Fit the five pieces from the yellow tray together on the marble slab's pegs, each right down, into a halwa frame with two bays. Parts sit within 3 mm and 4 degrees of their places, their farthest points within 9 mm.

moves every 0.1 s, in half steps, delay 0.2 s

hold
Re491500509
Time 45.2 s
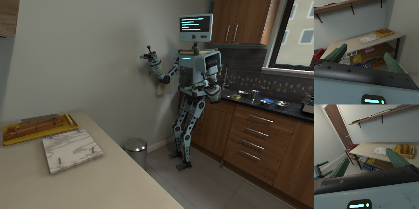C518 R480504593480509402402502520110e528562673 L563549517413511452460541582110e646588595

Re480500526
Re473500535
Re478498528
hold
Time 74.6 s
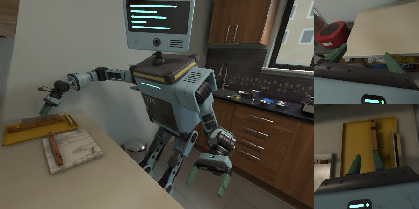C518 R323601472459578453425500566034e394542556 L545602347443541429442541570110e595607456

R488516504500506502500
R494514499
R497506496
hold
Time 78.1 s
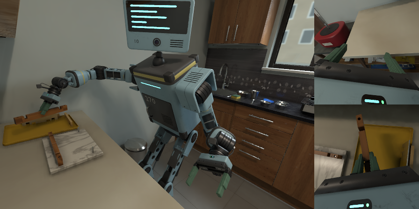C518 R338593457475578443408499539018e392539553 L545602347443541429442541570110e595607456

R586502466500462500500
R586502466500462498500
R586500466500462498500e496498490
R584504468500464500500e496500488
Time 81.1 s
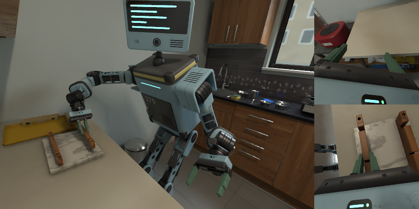C518 R412606429540578452424498435018e388548531 L545602347443541429442541570110e595607456

R500526500
R500524500
R500518500
R500514500
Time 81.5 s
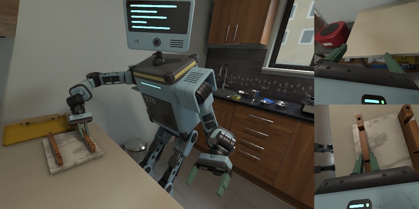C518 R412611429540578452425498434018e388550530 L545602347443541429442541570110e595607456

hold
hold
hold
R500500500
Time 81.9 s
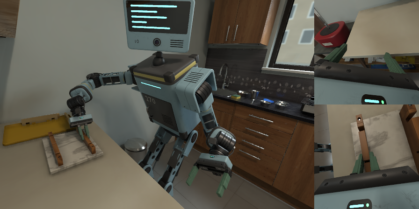C518 R412613429540578452425498434018e388551530 L545602347443541429442541570110e595607456

hold
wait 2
R500500500500500500510
R500500500500500500508
hold
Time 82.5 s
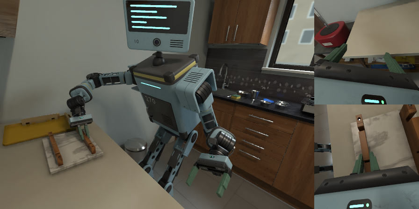C518 R412613429540578452425498434018e388551530 L545602347443541429442541570110e595607456

hold
R498496500
R498484500
R498464500
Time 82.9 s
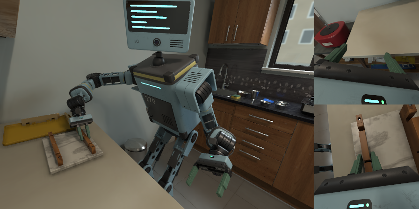C518 R412613429540578452425498434026e388551530 L545602347443541429442541570110e595607456

R494440503500504500500
R482428513500510500483
R458440529500520500500
R436460543500530500500
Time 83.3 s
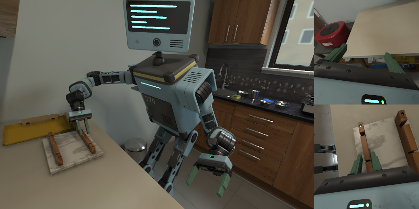C518 R410601430538578451422498437026e388546534 L545602347443541429442541570110e595607456

R427482550500536500500
R425496552500536500500e517486566
R425500552500536500500e518488560
R423500553500538500500e519492556
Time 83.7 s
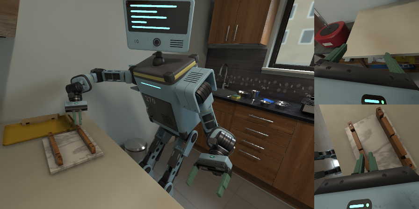C518 R395596441525578443409498458008e391542548 L545602347443541429442541570110e595607456

R424502555500538500500e521496553
R424500555500536500500e522498549
R424502555500536500500e521498543
R422502555500538500500e518492536
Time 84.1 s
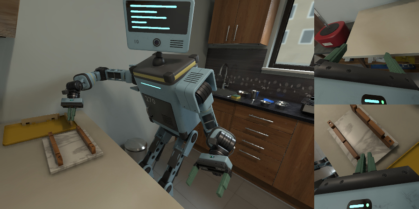C518 R378596452509578438401499485008e395541560 L545602347443541429442541570110e595607456

R424502555500538500500
R424500555500536500500
R424500555500536500500
R424500557502538500500
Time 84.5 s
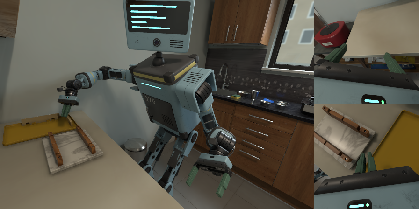C518 R362596464491578438401499513008e399540567 L545602347443541429442541570110e595607456

R426502556502538500500
R424502557500536500500
R424500557500536502500
R424500559500538502500
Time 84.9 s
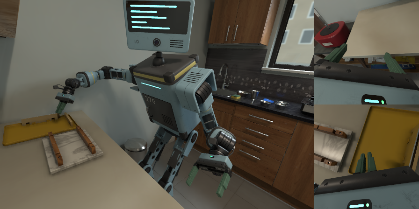C518 R345596476475578443408500540008e401540571 L545602347443541429442541570110e595607456

R424500559500538500500
R428502556500536500500
R435504549500532500500
R446510541500526500500
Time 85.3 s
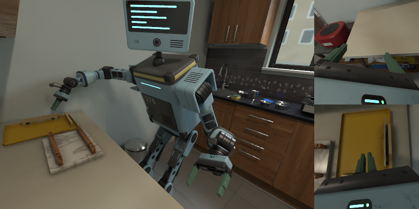C518 R328596489461578452423500563008e402541572 L545602347443541429442541570110e595607456

R461516524500518502500
R478520512502510502500
R488516502
R493508497e495492493
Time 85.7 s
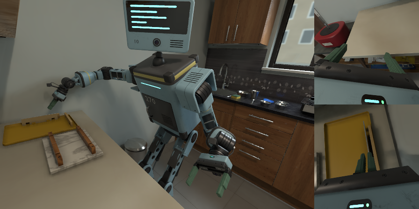C518 R319600495454578458433500574008e401542569 L545602347443541429442541570110e595607456

R497504496e497494494
hold
R500504500
hold
